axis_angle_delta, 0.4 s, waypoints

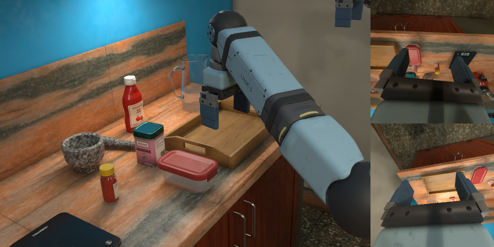R 432 12 418, 0 0 -100, 0 100 0, 94. L 534 492 304, 4 0 -100, 15 99 0, 94. Camera 127 1176 647, 55 -73 -41, -81 -58 -6

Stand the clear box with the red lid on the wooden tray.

right position: 0.0 0.0 0.0
left position: 2.2 -2.7 -2.5; rotation: 0.11 -0.24 -0.96 27.9
